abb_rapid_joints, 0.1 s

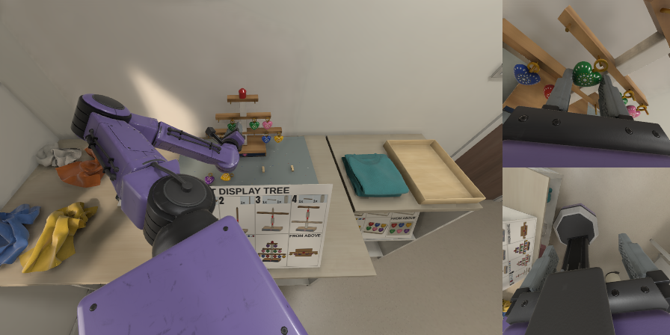R joints 170 35 35 119 -8 -91 72, 385 -177 391, 0 0 -100, 0 -100 0, 94. L joints 63 109 73 124 -43 84 141, 371 629 173, 57 79 -21, 72 -36 59, 41. Torso joints 800. Base. Head 57 52. Camera 91 64 709, 34 52 -78, 84 -54 0
T_ROB_R: MoveAbsJ [169.8,35.0,34.9,118.7,-8.4,-91.4,71.9], vmax, fine, tool0;
T_ROB_R: g_MoveTo 94.0;
T_ROB_L: MoveAbsJ [63.1,108.9,73.2,124.3,-43.2,83.8,140.8], vmax, fine, tool0;
T_ROB_L: g_MoveTo 40.6;
Set_torso [799.7];
Set_base [0.0,0.0,0.0];
Set_head [57.3,51.5];

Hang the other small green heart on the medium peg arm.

T_ROB_R: MoveAbsJ [169.8,35.1,34.9,118.7,-8.4,-91.4,71.9], vmax, fine, tool0;
T_ROB_L: MoveAbsJ [63.6,107.9,73.1,121.6,-42.0,81.8,141.7], vmax, fine, tool0;
T_ROB_L: g_MoveTo 37.5;
